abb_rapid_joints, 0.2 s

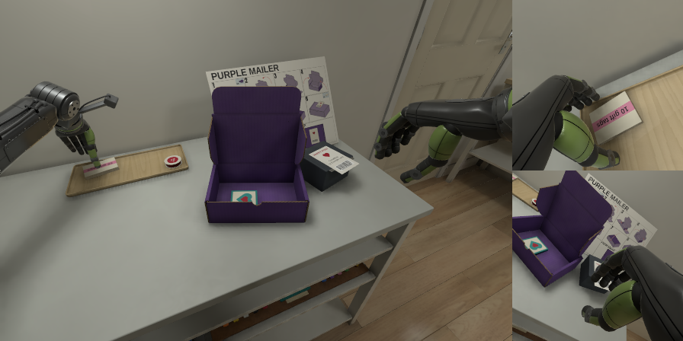R joints 90 53 -55 116 85 -74 29, 457 -125 235, 15 20 -97, 77 59 24, 36, tips 15 21 125, 21 72 126, 4 72 125, -13 72 122, -28 75 109. L joints 85 63 -74 59 57 -73 46, 564 605 66, -2 -1 -100, -65 -76 2, 80, tips 15 1 124, 21 -94 126, 4 -94 125, -12 -95 122, -27 -94 107. Torso joints 254. Base. Head 13 37. Camera 106 20 457, 77 18 -61, 22 -97 0
T_ROB_R: MoveAbsJ [89.5,52.8,-54.7,116.4,85.3,-74.1,28.8], vmax, fine, tool0;
T_ROB_R: g_MoveTo 36.3;
T_ROB_R: Set_thumb [14.8,20.7,124.6];
T_ROB_R: Set_index [21.2,71.8,125.8];
T_ROB_R: Set_middle [3.9,72.1,125.0];
T_ROB_R: Set_ring [-12.7,72.4,121.6];
T_ROB_R: Set_little [-27.7,74.9,108.9];
T_ROB_L: MoveAbsJ [85.2,63.0,-74.5,59.1,56.7,-73.4,46.3], vmax, fine, tool0;
T_ROB_L: g_MoveTo 79.9;
T_ROB_L: Set_thumb [14.8,0.7,124.3];
T_ROB_L: Set_index [20.8,-94.2,125.5];
T_ROB_L: Set_middle [3.8,-94.3,125.1];
T_ROB_L: Set_ring [-12.1,-94.7,121.6];
T_ROB_L: Set_little [-27.0,-94.1,107.3];
Set_torso [254.0];
Set_base [0.0,0.0,0.0];
Set_head [12.9,37.4];

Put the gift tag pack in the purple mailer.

T_ROB_R: MoveAbsJ [89.4,52.9,-54.8,116.6,85.1,-73.9,28.8], vmax, fine, tool0;
T_ROB_R: Set_thumb [14.7,20.8,124.7];
T_ROB_R: Set_middle [3.9,72.2,125.0];
T_ROB_R: Set_ring [-12.8,72.4,121.6];
T_ROB_R: Set_little [-27.7,74.5,108.7];
T_ROB_L: MoveAbsJ [83.5,61.9,-76.9,56.8,57.6,-69.3,47.2], vmax, fine, tool0;
T_ROB_L: g_MoveTo 84.2;
T_ROB_L: Set_thumb [14.9,2.9,124.3];
T_ROB_L: Set_index [20.8,-96.3,125.5];
T_ROB_L: Set_middle [3.8,-96.6,125.1];
T_ROB_L: Set_ring [-12.1,-96.9,121.6];
T_ROB_L: Set_little [-27.9,-97.7,105.5];
Set_torso [255.4];
Set_head [13.0,37.5];
